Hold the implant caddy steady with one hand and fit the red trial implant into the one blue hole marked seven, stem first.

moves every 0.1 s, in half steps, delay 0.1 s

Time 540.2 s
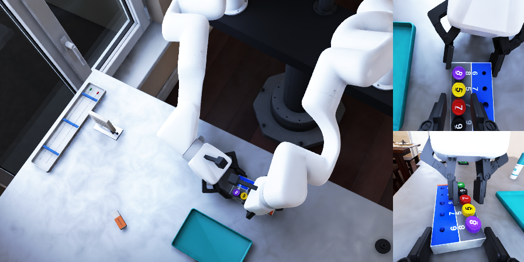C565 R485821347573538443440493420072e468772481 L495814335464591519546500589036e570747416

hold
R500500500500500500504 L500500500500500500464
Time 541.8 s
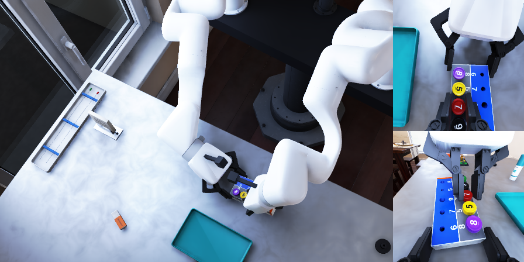C565 R485820347573537443440493420072e467772481 L495810335464591518546500589021e571746416

L502476499
L503480498
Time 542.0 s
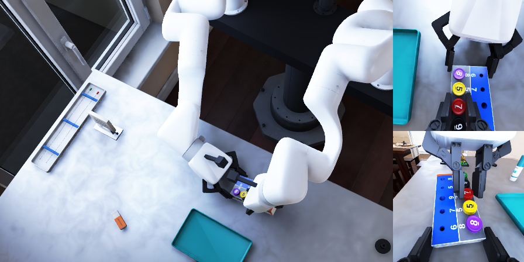C565 R485820347573537443441493420071e468772481 L495808335464591518546501589021e571745416

R494510501501502502504 L503478498
R494510501 L504480502
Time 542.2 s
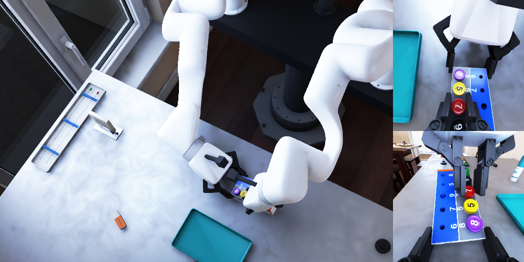C565 R486820347573537443441493419071e468772481 L495807336464591518546501589021e572745416

L504484511
L504490526
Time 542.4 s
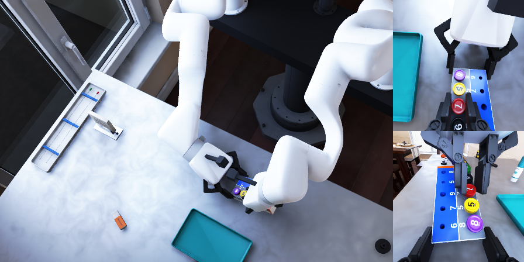C565 R486819347574537443441493419071e468772481 L495806336464591518546501589021e572744417

L499494542
L498500555e497472541
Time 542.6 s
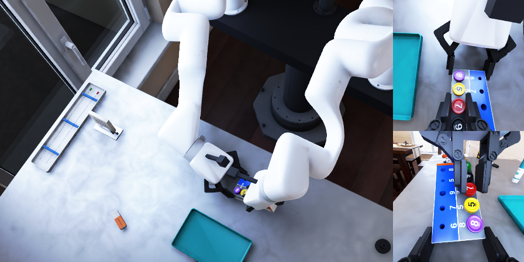C565 R487820347574537444443492418071e468772481 L495805338463591517546502589021e573741420

L497514558e496476540
R487504494502506499504 L492526556
